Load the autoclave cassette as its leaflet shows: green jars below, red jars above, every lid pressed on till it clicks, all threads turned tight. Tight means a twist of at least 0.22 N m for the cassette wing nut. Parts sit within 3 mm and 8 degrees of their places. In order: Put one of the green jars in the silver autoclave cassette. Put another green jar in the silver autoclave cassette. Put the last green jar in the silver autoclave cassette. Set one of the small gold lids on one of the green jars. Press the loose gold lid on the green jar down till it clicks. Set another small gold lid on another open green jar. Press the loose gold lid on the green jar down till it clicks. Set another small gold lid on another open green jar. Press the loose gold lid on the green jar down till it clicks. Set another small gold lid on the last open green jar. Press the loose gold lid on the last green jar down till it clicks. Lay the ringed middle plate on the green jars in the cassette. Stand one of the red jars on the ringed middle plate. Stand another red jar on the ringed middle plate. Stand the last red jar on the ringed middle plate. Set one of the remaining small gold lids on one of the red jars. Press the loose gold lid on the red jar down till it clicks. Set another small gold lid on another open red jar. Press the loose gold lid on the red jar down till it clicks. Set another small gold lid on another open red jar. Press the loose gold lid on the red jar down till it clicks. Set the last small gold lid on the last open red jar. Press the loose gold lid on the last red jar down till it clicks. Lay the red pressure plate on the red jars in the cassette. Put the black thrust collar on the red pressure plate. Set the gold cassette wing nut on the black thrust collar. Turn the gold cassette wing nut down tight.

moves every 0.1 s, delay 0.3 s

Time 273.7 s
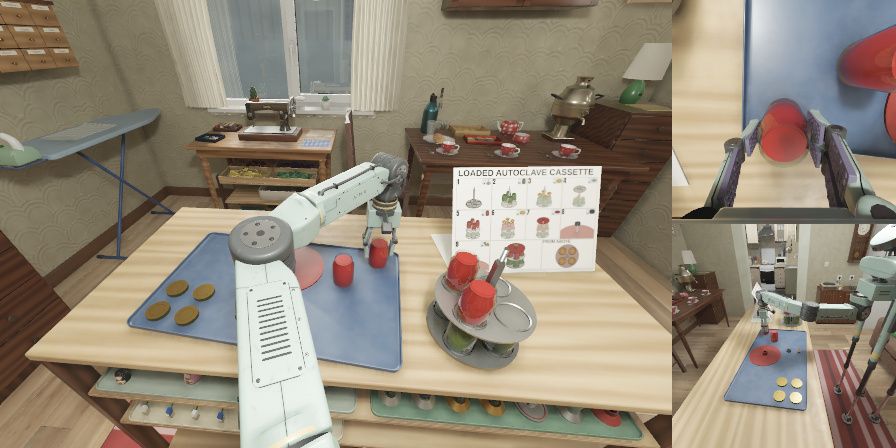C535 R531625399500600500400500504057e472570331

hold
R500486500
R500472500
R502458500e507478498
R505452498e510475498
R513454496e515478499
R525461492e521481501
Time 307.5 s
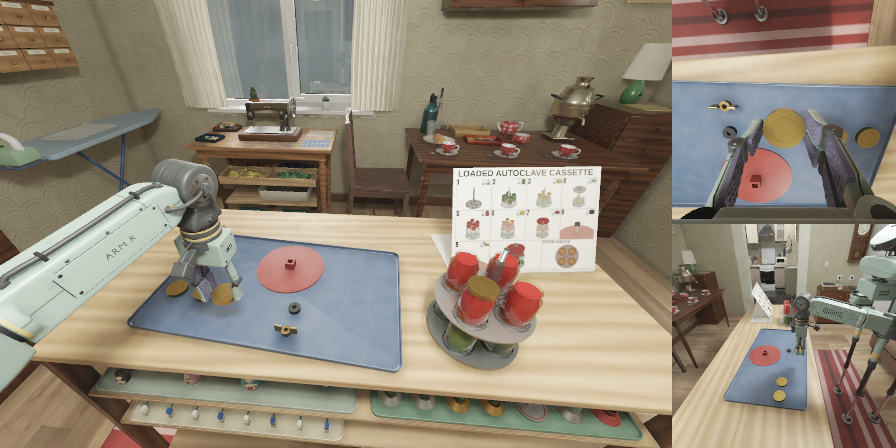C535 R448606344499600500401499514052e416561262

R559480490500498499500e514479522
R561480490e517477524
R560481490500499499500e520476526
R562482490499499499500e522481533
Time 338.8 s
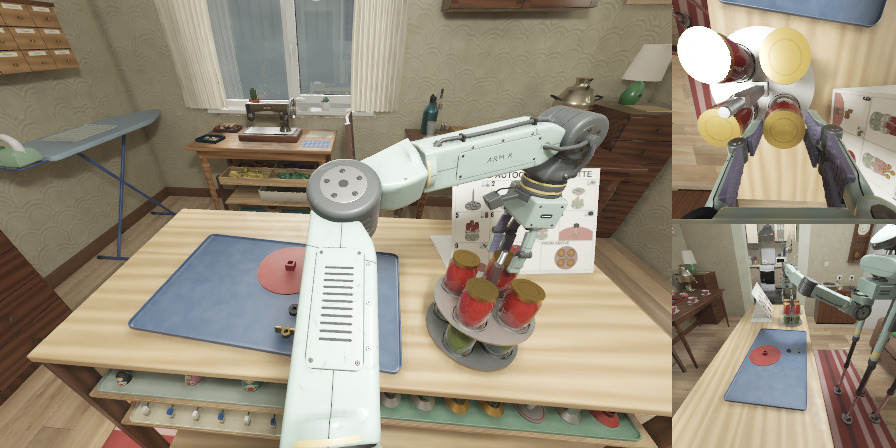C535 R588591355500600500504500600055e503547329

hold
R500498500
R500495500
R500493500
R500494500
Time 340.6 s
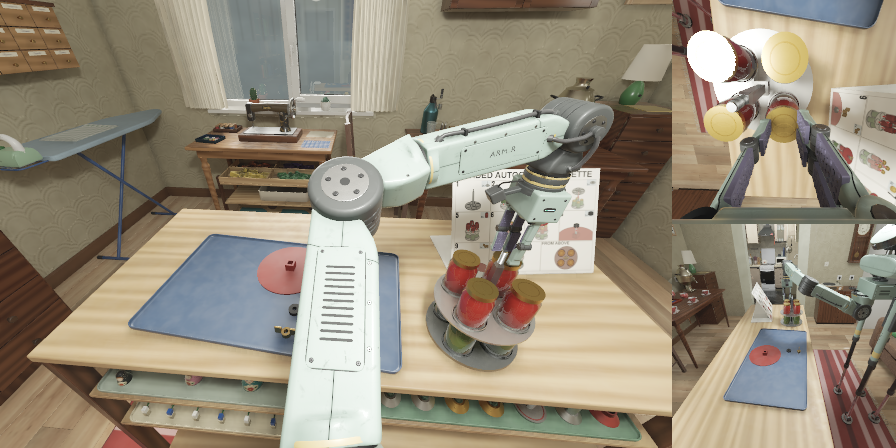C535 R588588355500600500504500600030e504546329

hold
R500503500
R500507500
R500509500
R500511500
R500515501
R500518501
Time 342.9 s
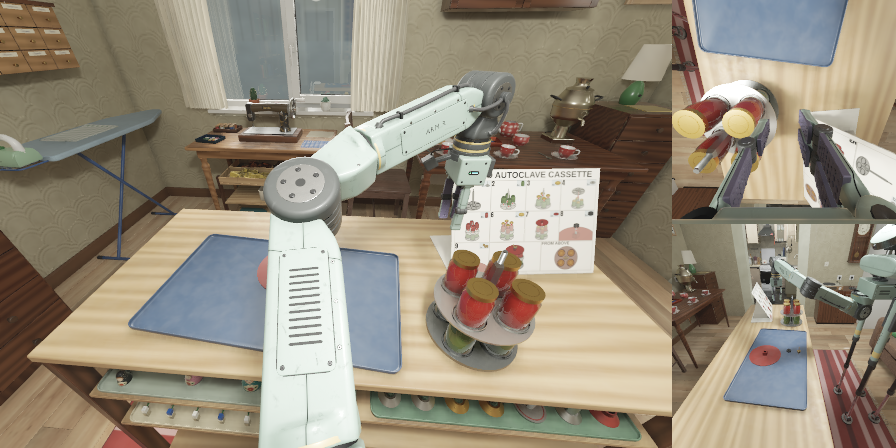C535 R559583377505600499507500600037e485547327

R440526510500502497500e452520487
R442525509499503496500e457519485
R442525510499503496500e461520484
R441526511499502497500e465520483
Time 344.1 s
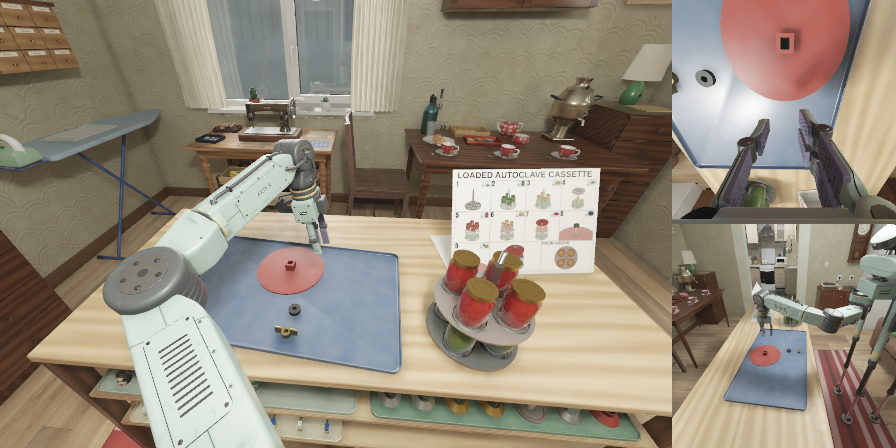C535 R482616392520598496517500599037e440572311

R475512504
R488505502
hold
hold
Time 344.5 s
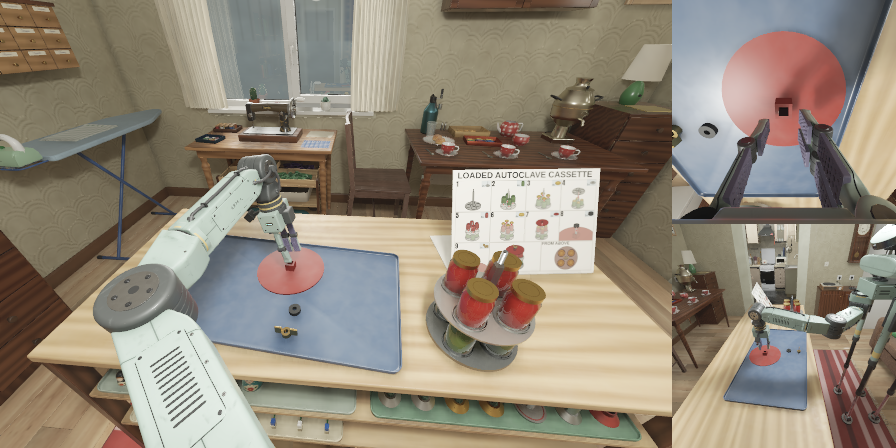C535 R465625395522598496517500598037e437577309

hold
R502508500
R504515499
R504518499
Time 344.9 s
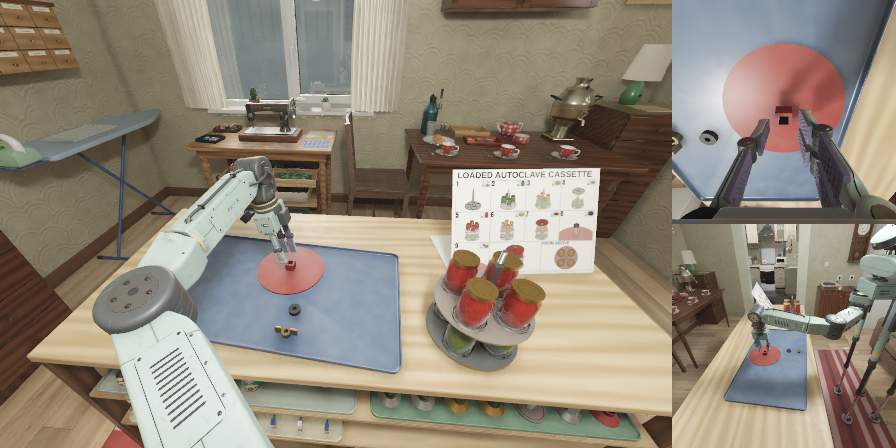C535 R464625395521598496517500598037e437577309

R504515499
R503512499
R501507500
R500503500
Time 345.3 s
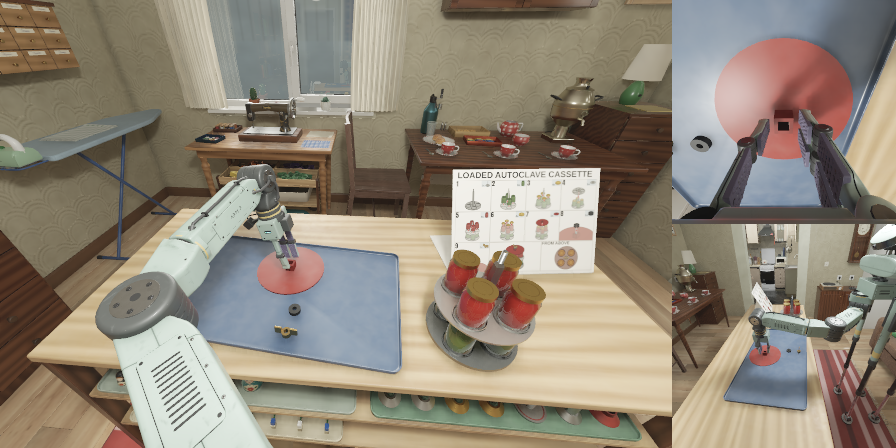C535 R466631395521598496517500599037e437581309

hold
R501500500500500500463
hold
hold
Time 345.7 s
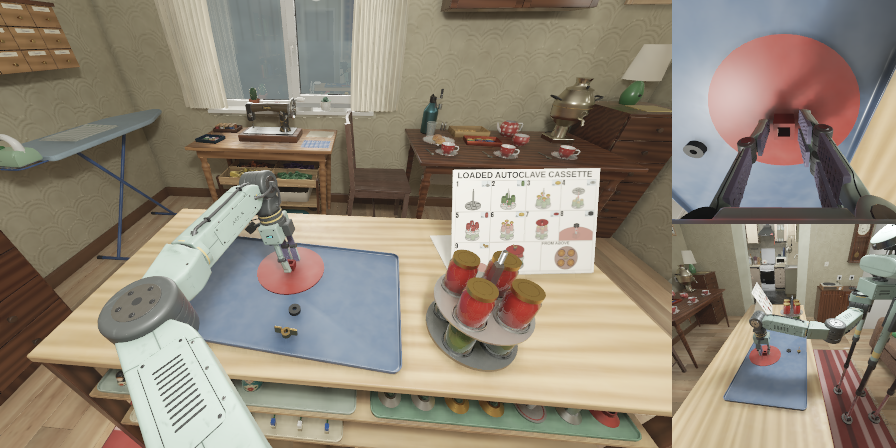C535 R466633395521598496517500599037e436582308

hold
hold
hold
hold
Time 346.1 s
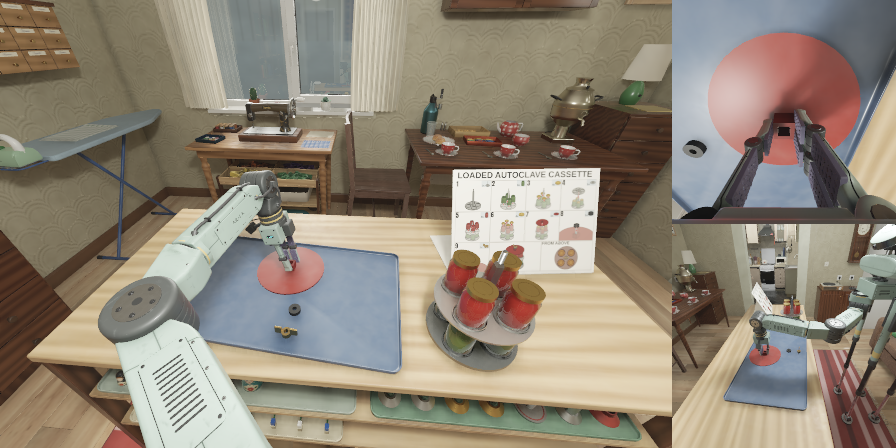C535 R466633395521598496517500599025e437582309

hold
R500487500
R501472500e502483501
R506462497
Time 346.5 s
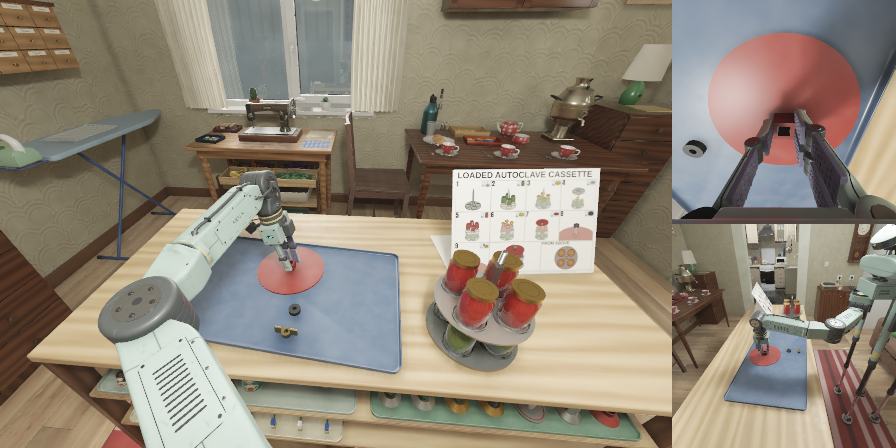C535 R466633395521598496517500599025e437582309

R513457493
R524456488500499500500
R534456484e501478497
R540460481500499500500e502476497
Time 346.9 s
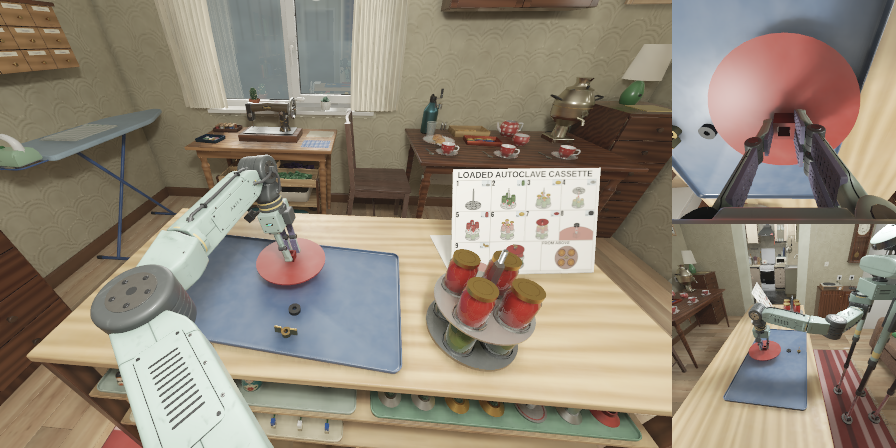C535 R469619393521598497517500599025e437574308

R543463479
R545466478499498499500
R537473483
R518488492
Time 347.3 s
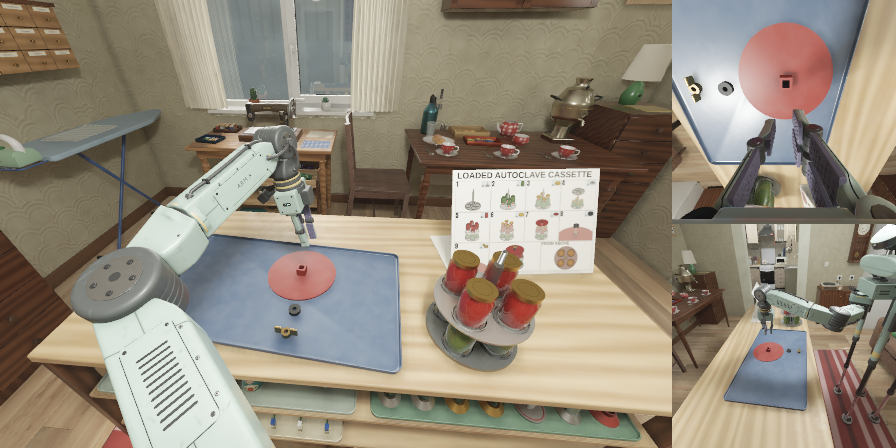C535 R486601386520598498516499599013e438565307

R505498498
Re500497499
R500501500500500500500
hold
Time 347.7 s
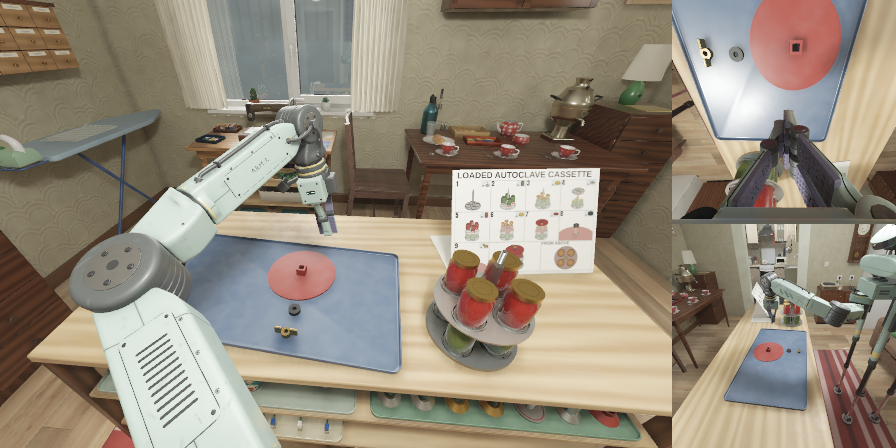C535 R495594381521598497514500599000e440562308

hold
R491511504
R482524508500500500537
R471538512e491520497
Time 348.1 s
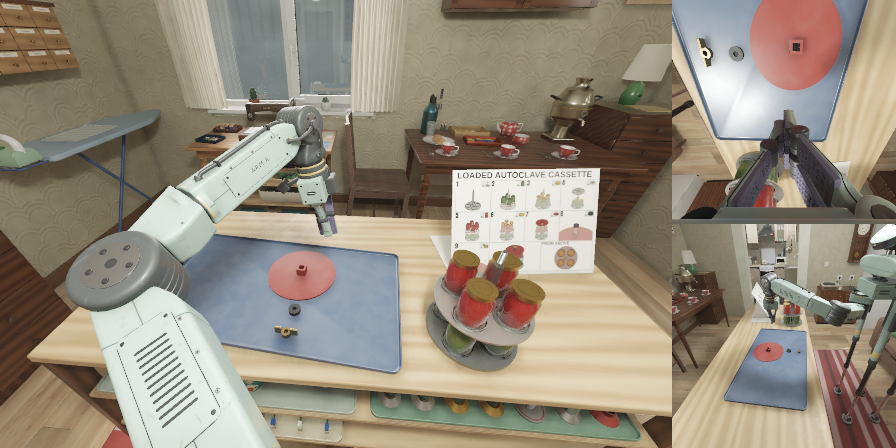C535 R495595381521598497514500599000e439561308

R466544514500501500500e491521496
R465547515e493523498
R469544513e495522499
R476535510
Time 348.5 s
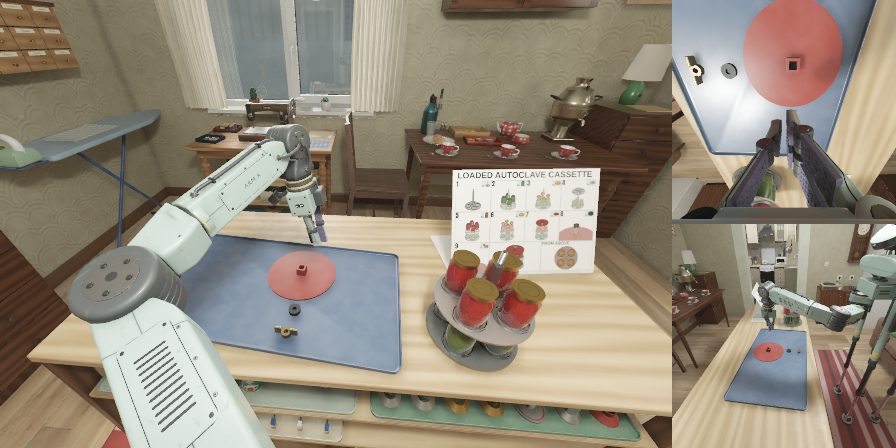C535 R484609386521598497515500599013e436569307

R484523506
R492510503
R498503501
hold
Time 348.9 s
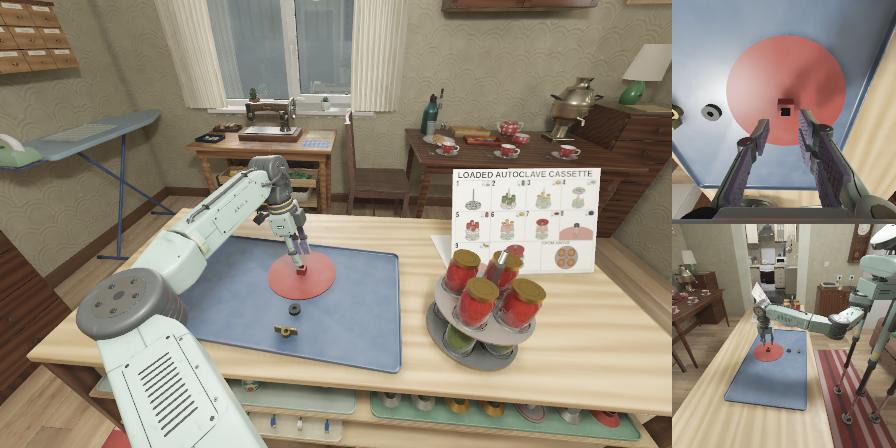C535 R474624390521598497515500599037e435577306

hold
R502507500
R503514500
R504517499
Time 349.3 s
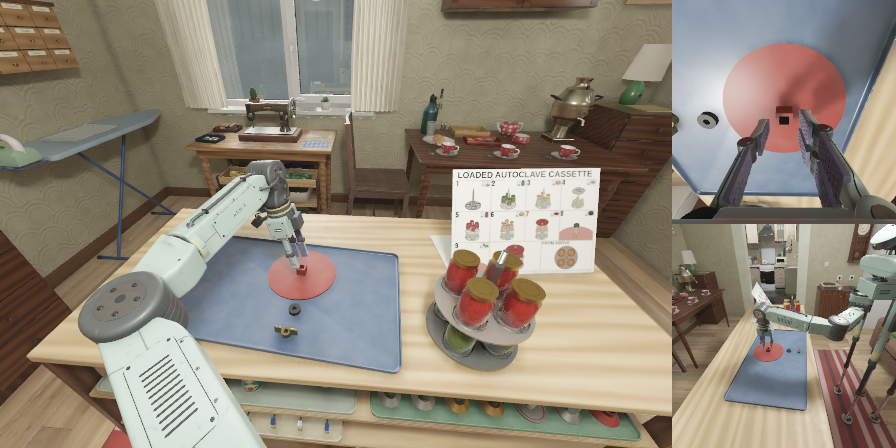C535 R473625390521598497515500599037e435577306

R504515499
R502512500
R501508500
Re499498500
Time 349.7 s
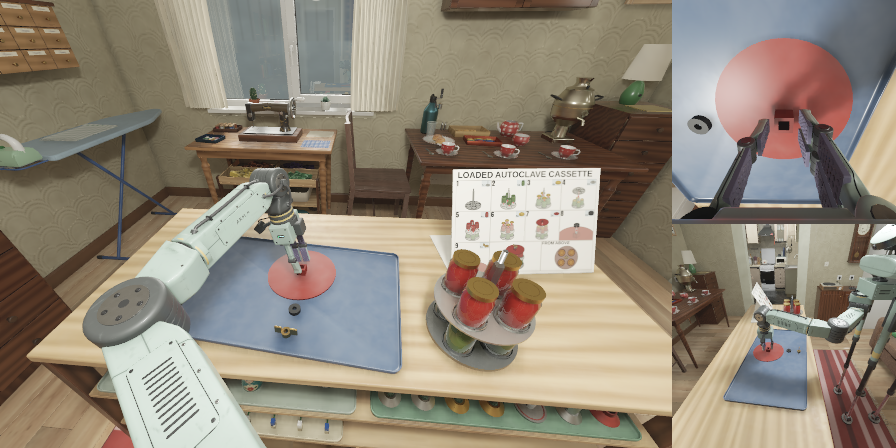C535 R475631390521598497515500599037e434581306

hold
hold
R500501500500500500463
hold
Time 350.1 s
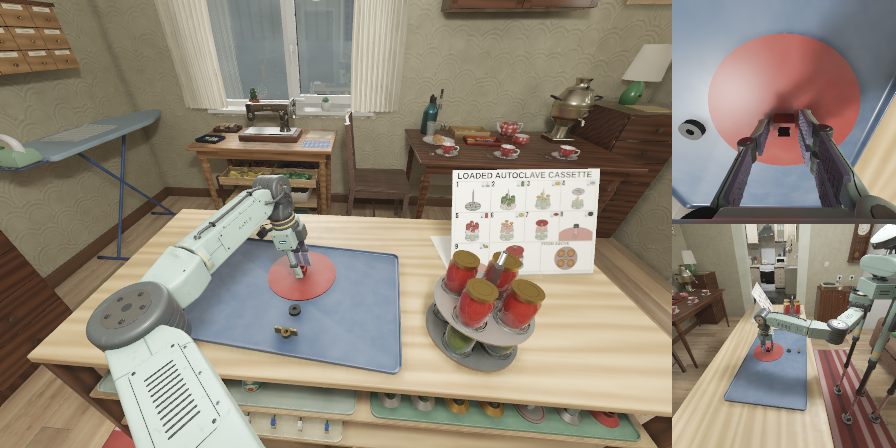C535 R475634390520598497515500599037e434582306

hold
hold
hold
hold
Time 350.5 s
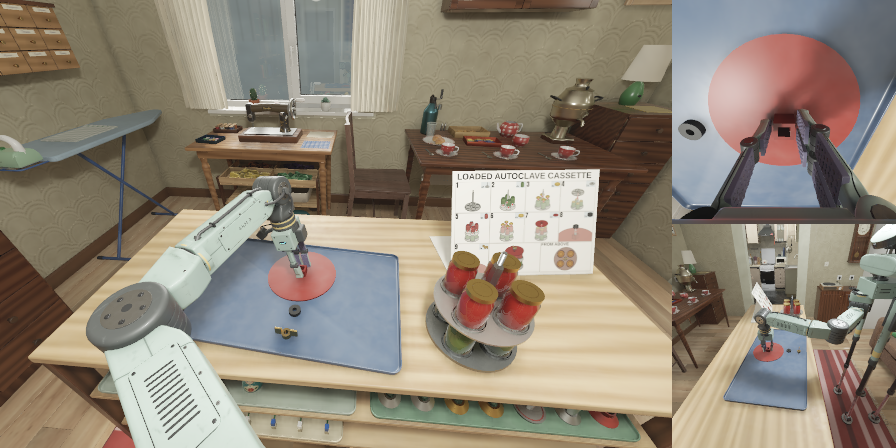C535 R475634390520598497515500599025e434582306

hold
hold
hold
hold
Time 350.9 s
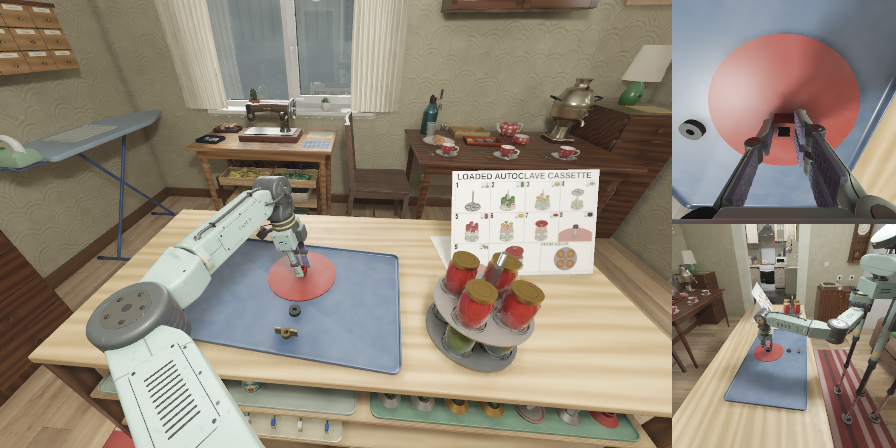C535 R475634390520598497515500599025e434582306

R500486500
R502471500
R508460497
R515456493e504476502
R526454488e504475500
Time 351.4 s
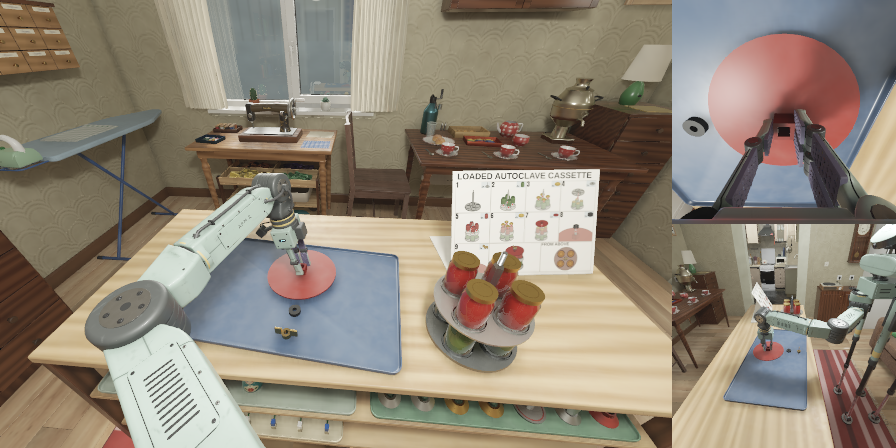C535 R475629390520598497515500599025e435580306

R535455484e506477502
R541457482499499500500e508478503
R544459481e511477505
R547460479500499499500e512476505
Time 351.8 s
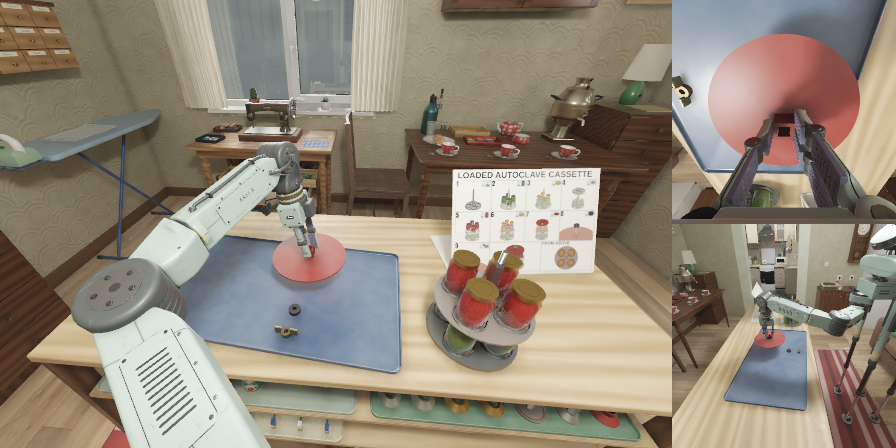C535 R486609385520598497515500599025e436569307

R547461479500498499500e513478505
R547463479500498500500e516477506
R548464479500498500500e520476508
R550466478e522477508
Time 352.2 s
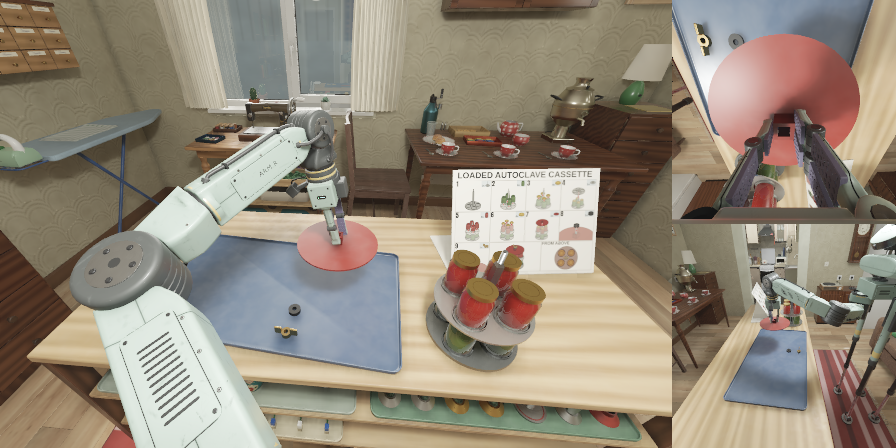C535 R505592377520598498512500599025e441559309

R550468478500498499500e524478509
R551470477e526478509
R551472477500498500500e529478508
R552476477e531485511
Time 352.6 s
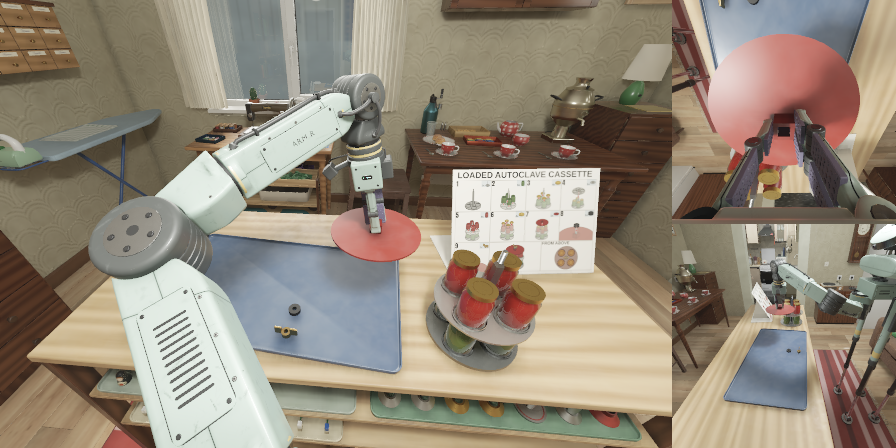C535 R527577367520598498509500600025e451549312

R554480477500499499500e534495517
R553489477500499499500e533496515
R551499477499499499500e533501515
R551506477e535507517
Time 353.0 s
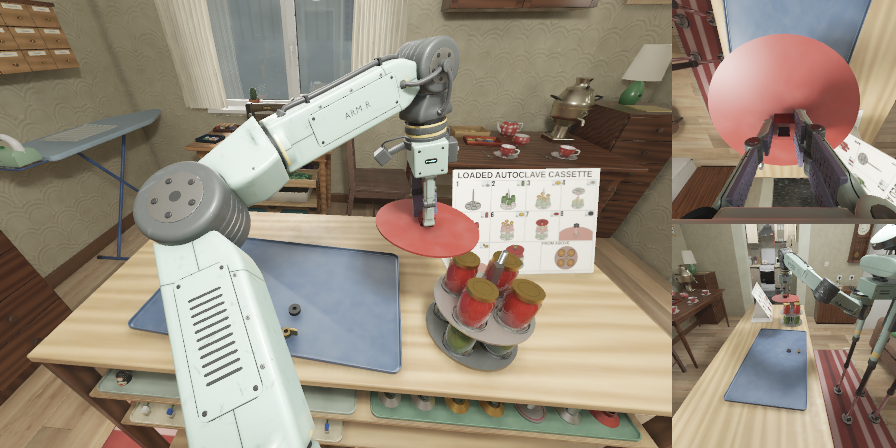C535 R550567357520598499507500600025e465542318

R546510480500499500500
R535510485
R523507490
R511503495
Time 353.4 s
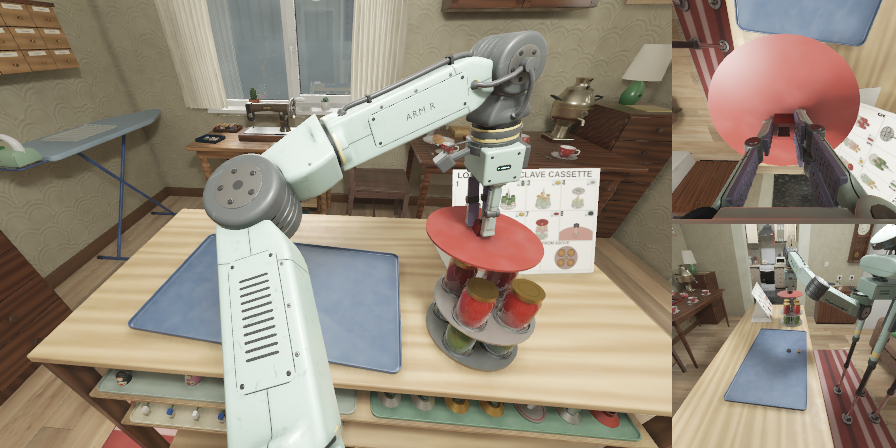C535 R571569348520598498505500600025e479543324

hold
hold
R499499500
hold
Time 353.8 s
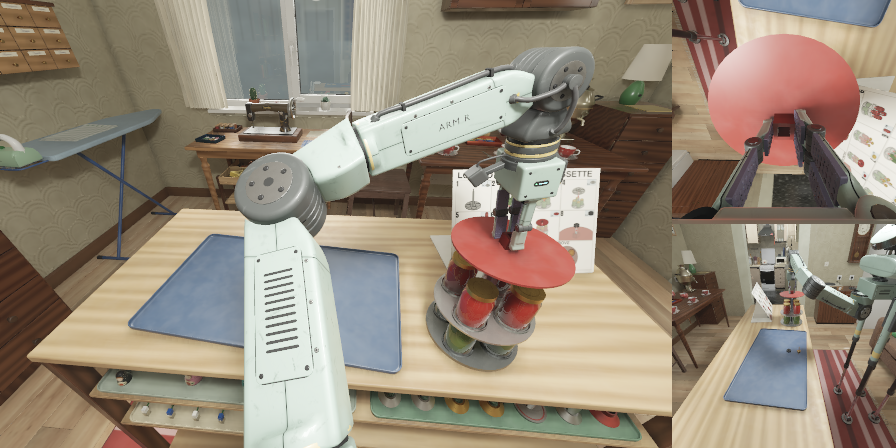C535 R578571345520598499505500600025e484544325

R499502500
R499505500
R499508500
R499510500
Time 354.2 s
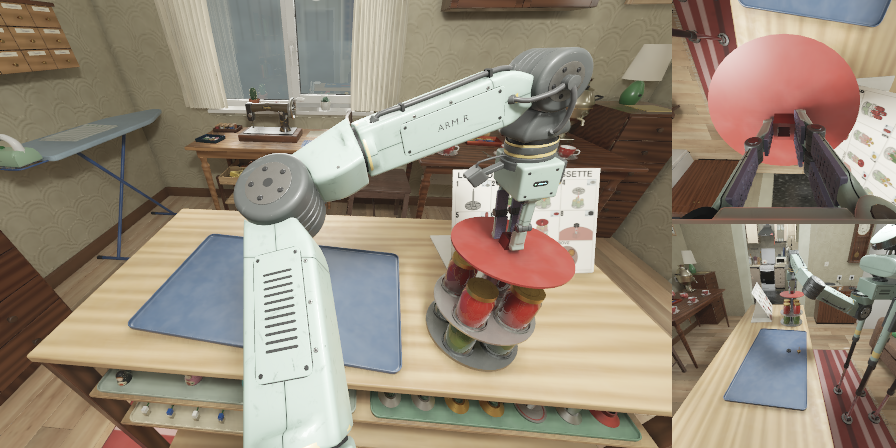C535 R578572345520598499505500600025e483544326

R499511500
R499510500e495503500
R500508500e496501500
R500505500
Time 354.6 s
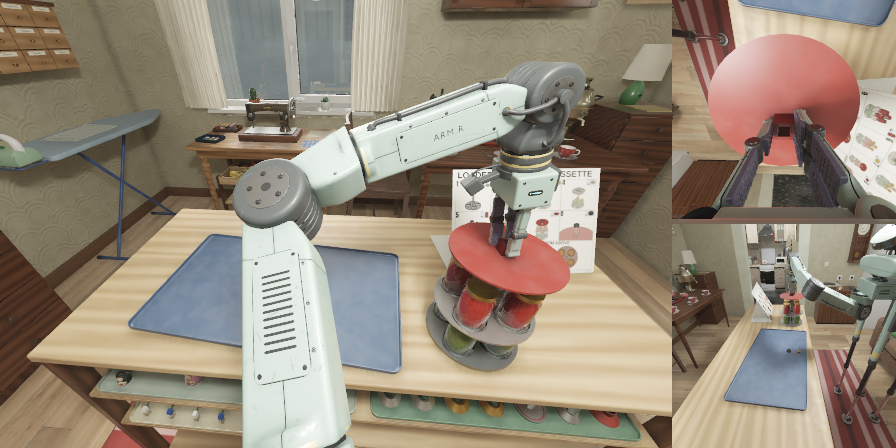C535 R577576345520598499505500600025e482547326

hold
hold
hold
R501501499500499499500
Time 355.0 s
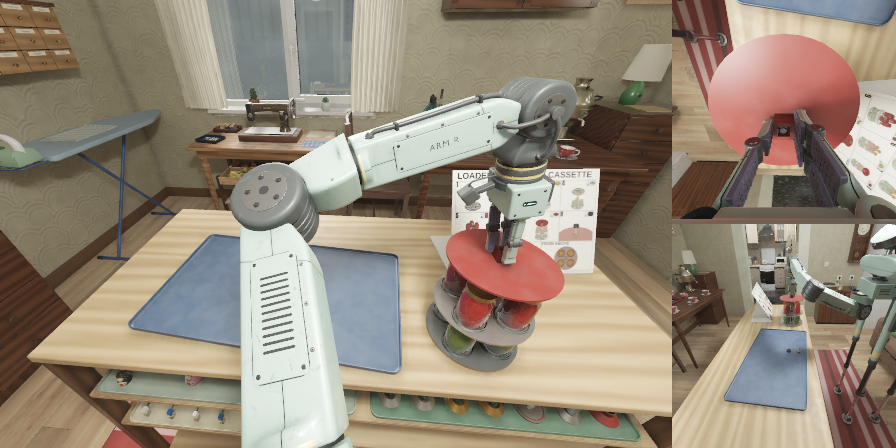C535 R577579345520598499505500600025e481547327

R501503499
R500505499
R500506500
R500508500
R500509500
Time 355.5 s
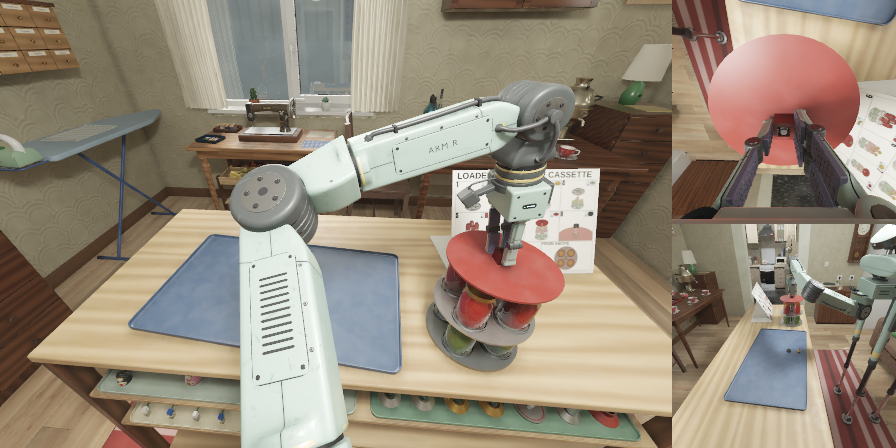C535 R578581345521598499504500600025e481548327

R499509500
R500508500
R500505500
R500503499
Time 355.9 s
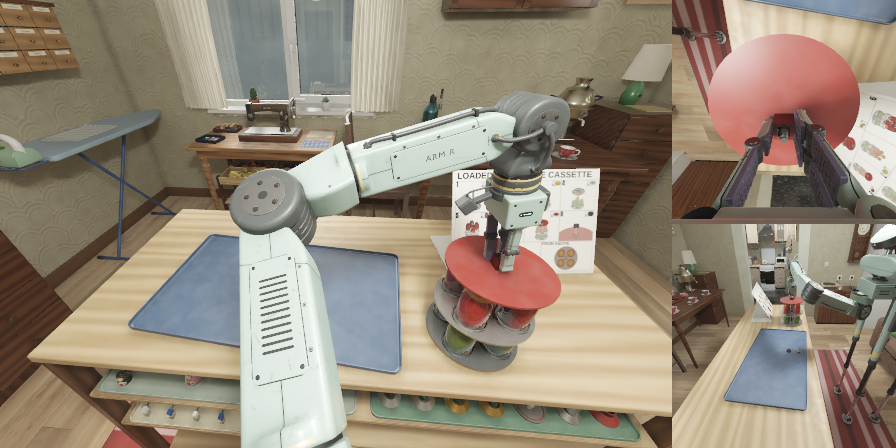C535 R578585345521598499504500600025e480551328

hold
hold
hold
R500500500500500500512
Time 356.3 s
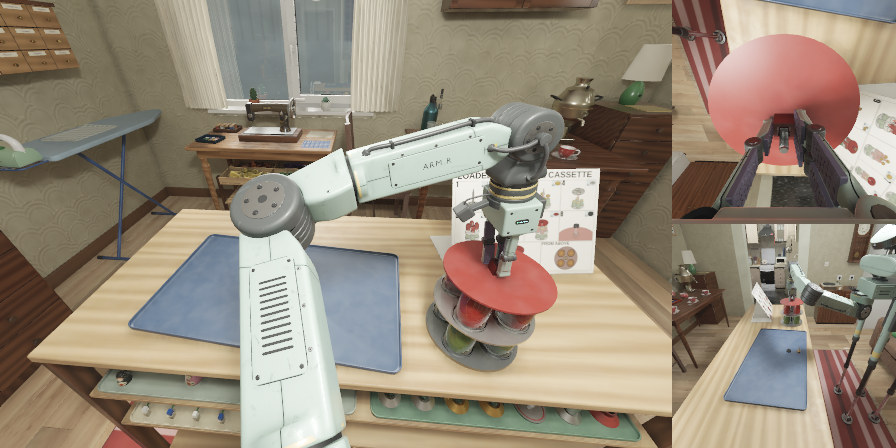C535 R578587345521598499504500600025e480552328

hold
hold
hold
hold
hold
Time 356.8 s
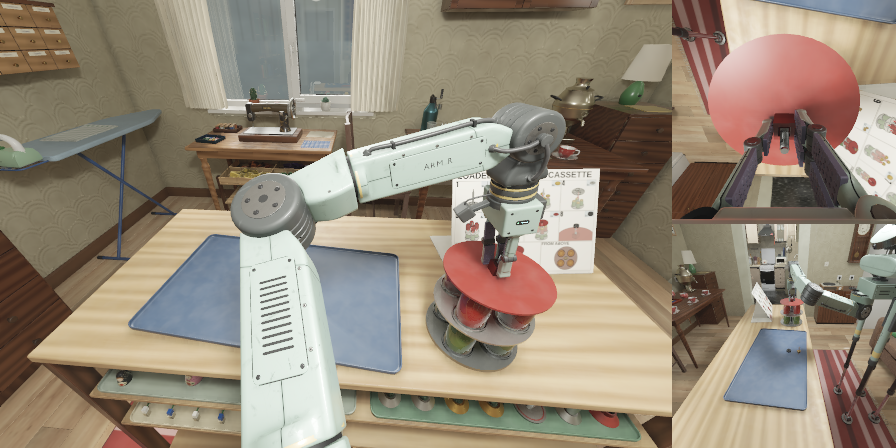C535 R578587345521598499504500600032e480552328

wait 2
R497487500e500491496
R494472500e500485493
R490459500e500482492
R486457501e497482491
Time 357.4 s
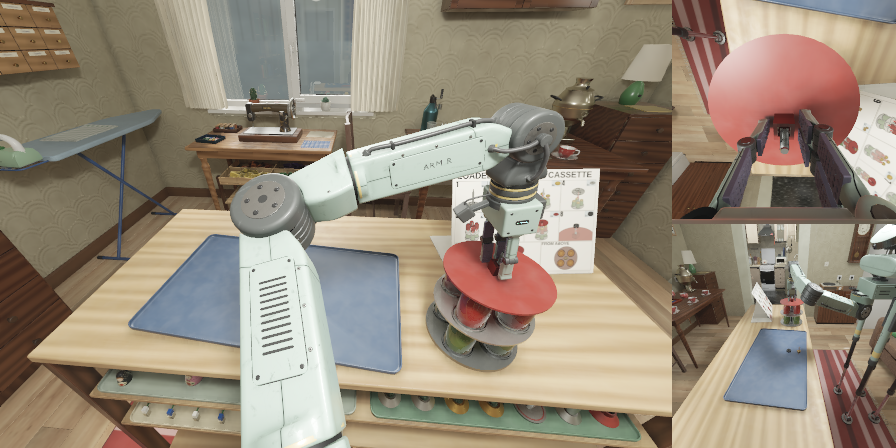C535 R578587345521598499504500600037e480550327

R477467503
R467484505500500501505
R455499507500500502500e468506491
R447510508500500503500e460511488
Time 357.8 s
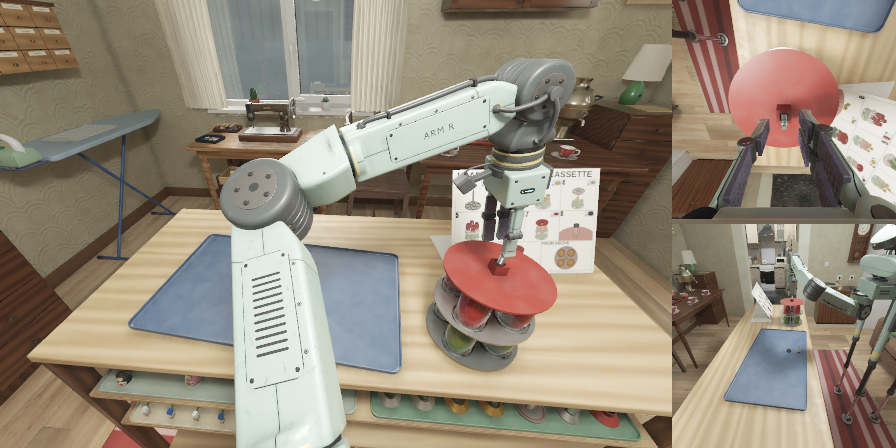C535 R572570345521598499504500600037e477543324

R443519508500500503500e457515486
R443525507499500504500e458518485
R446530506499500504500e462520485
R448535505500500505500e463522483
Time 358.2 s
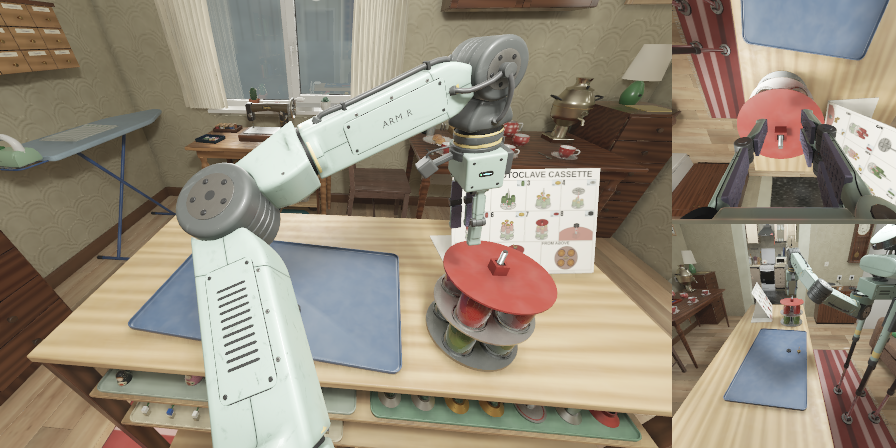C535 R552570348518598500504499600042e461548319

R450536504500500505500e465517479
R449538505500499505500e466507472
R450538506500499505500e469507472
R450538506500500505500e473517477
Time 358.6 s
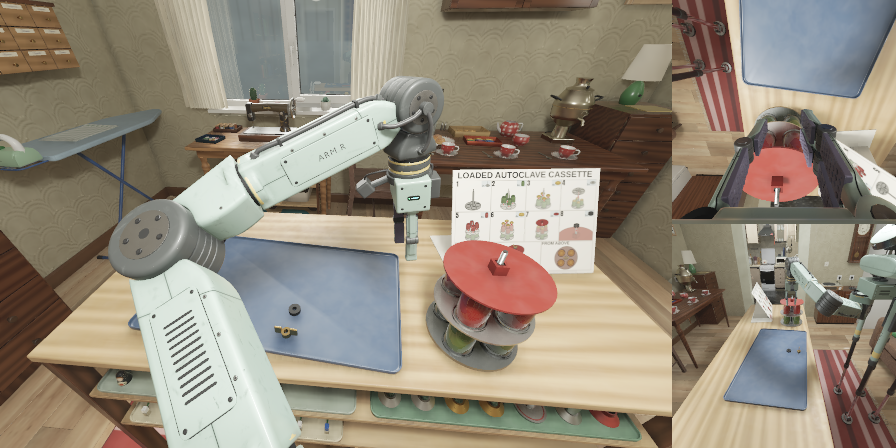C535 R529584350513599500504500600042e444557311

R451539506500500505500e475523479
R451540507500500504500e477522478
R452540507500500504500e479520477
R452540507500500504500e481520477
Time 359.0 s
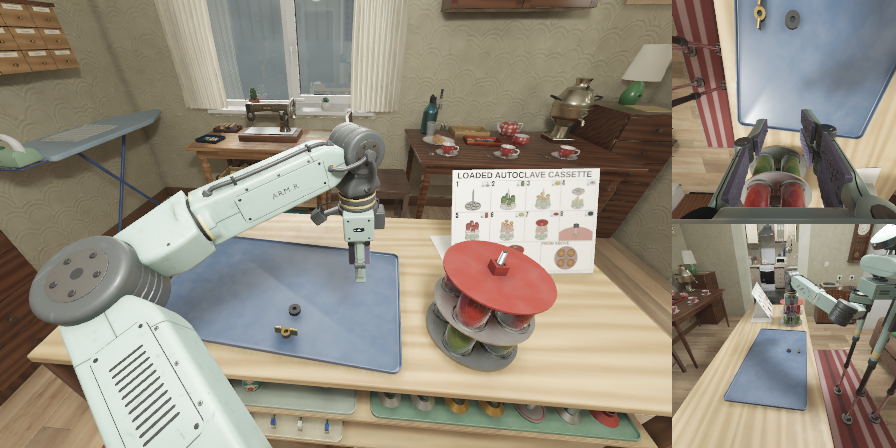C535 R507601353506600500504500600042e432563300

R456538506501500503500e485520480
R461534505501500502500e487518481
R470526504
R480518503
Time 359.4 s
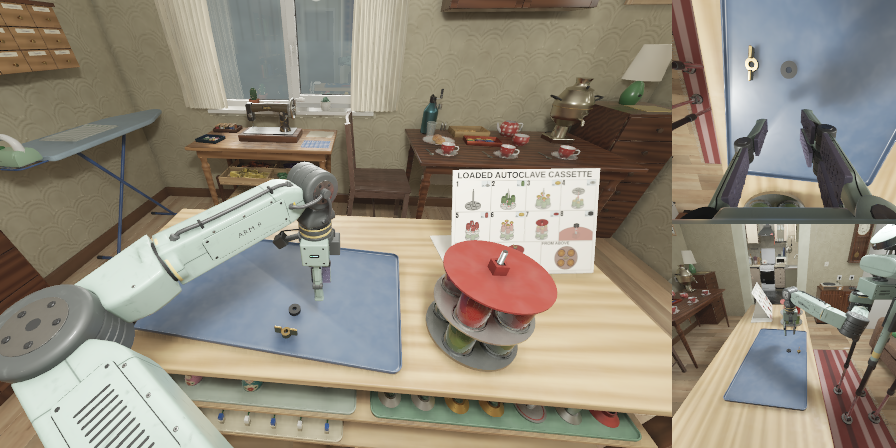C535 R486618356501600499504501600042e424573290

R490509502
hold
hold
hold
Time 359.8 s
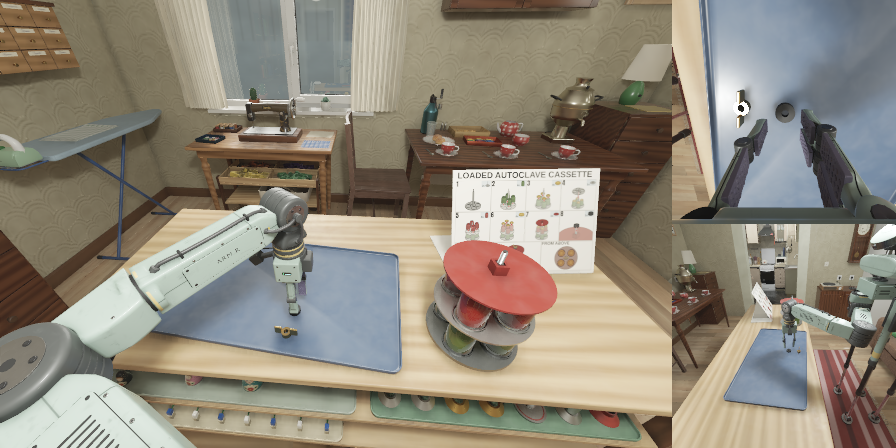C535 R475629357500600500504500600042e421578285

R500506500
R500512501
R500514501
R501513500
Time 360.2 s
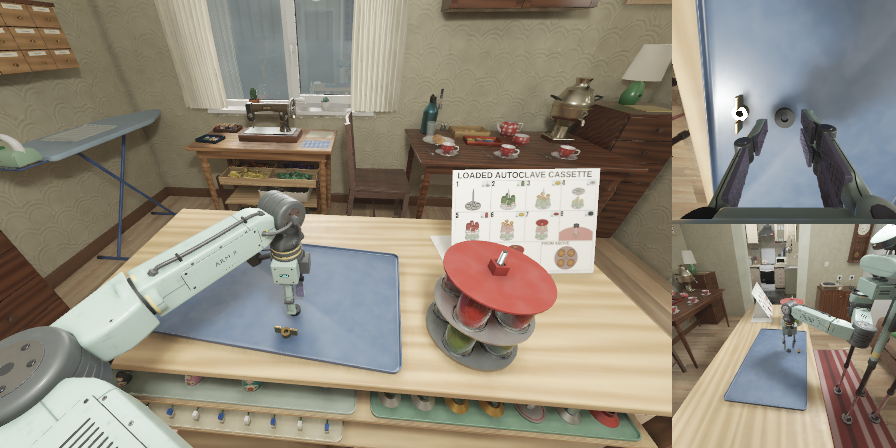C535 R475630357500600500504500600042e421578285

R500509500
R500506500
hold
hold
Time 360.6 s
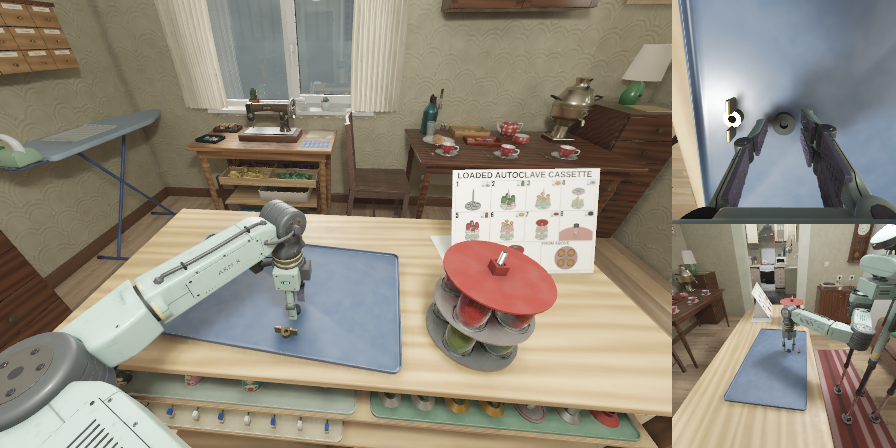C535 R475635357500600500504500600042e420581285

R500500500500500500460
R500500500500500500460
R500500500500500500460
hold
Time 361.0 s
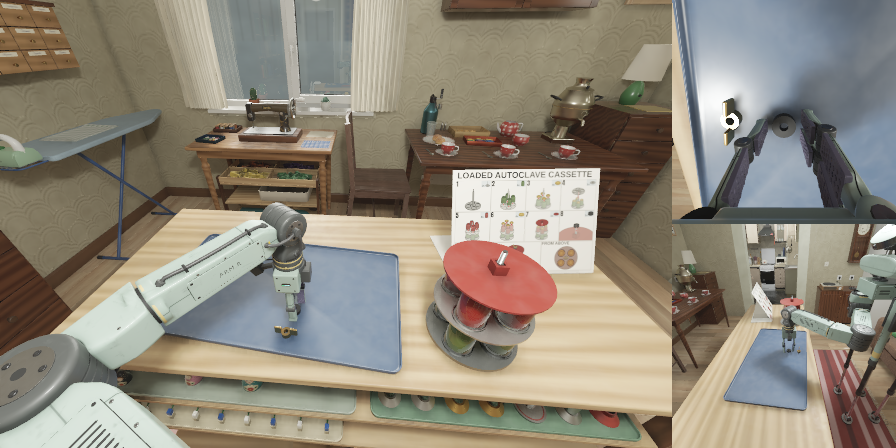C535 R475636357500600500504500600041e420582285

hold
hold
hold
hold
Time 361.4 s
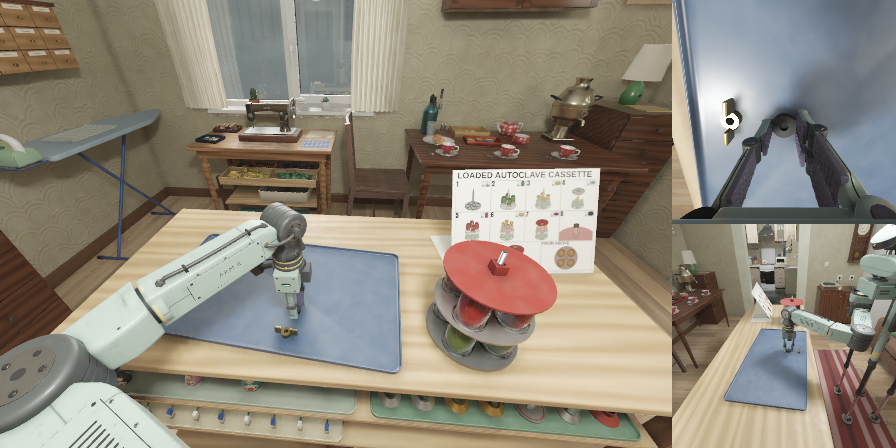C535 R475636357500600500504500600028e420582285

R500488500e501490501
R502474500
R512462499
R524458497
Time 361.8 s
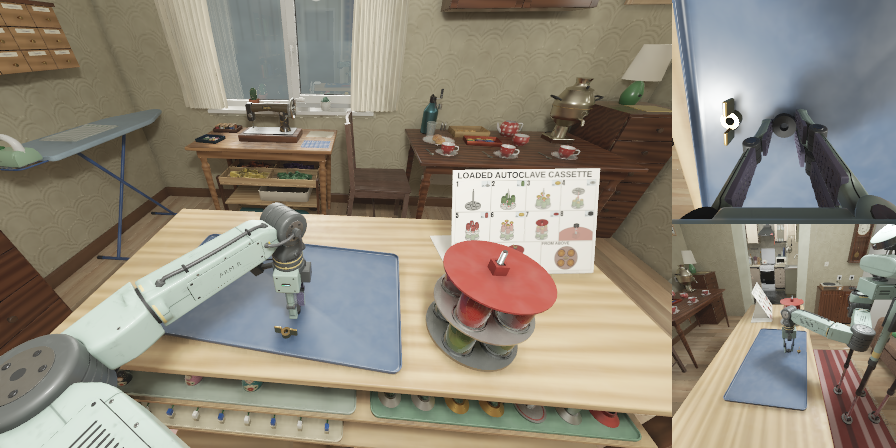C535 R475634357500600500504500600028e421580285

R535457496e514473519
R544456496e519465522
R548458495e524456521
R551460495e527459521
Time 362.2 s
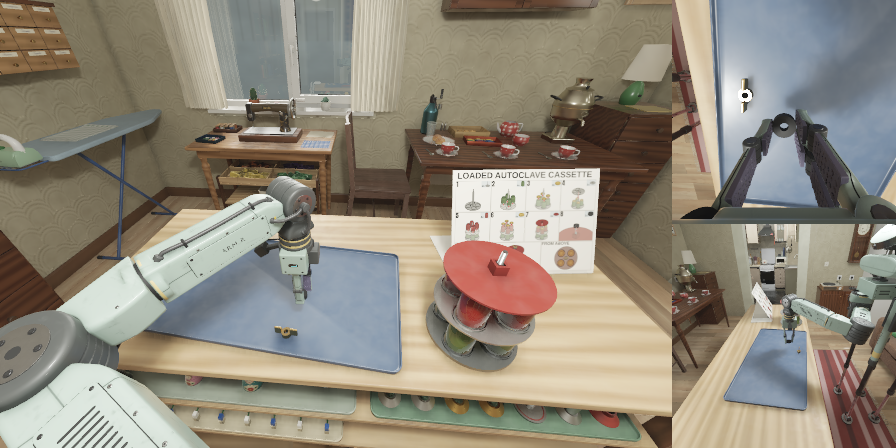C535 R484616356500600501503499600028e424570290

R552463495e529469523
R554464495e533477527
R555466495e535484529
R555468494e538483527
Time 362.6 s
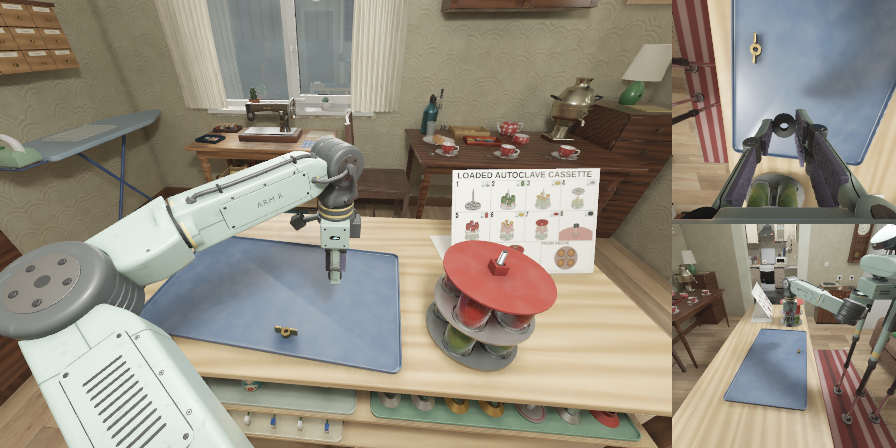C535 R506599354500600500504500600028e436554300

R557470493e542479524
R557473493e545478520
R559475492e548480518
R560476491e551486519
